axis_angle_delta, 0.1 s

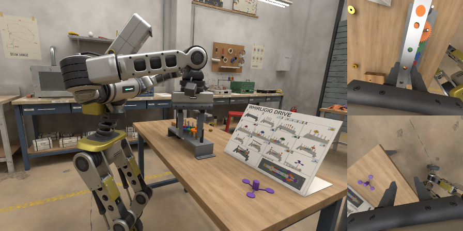R 500 -321 245, 0 0 -100, -93 -37 0, 43. L 414 215 220, 0 0 -100, -75 -67 0, 28. Base. Camera 592 -811 407, -27 94 -22, 96 29 2

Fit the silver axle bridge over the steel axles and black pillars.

right position: 0.0 0.0 0.0
left position: -1.2 -1.1 -0.2; rotation: 0.06 -0.17 -0.98 0.1; gripper: 1.7
base: 0.0 0.0 0.0
